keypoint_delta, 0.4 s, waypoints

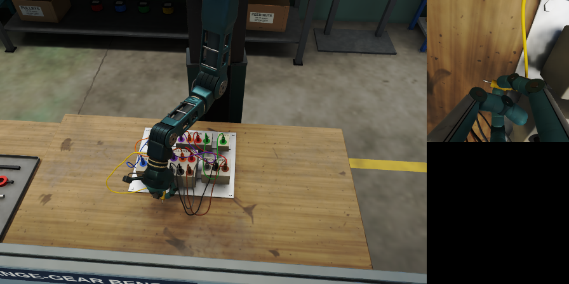R -172 983 575, 0 100 0, 36 0 93, 19, tips 0 30 104, 7 4 148, -14 8 153. Base. Camera 1866, 0 77 63, 100 0 0

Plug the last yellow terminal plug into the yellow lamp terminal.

R467501463509501516492500489t500500500i483490487m518489489
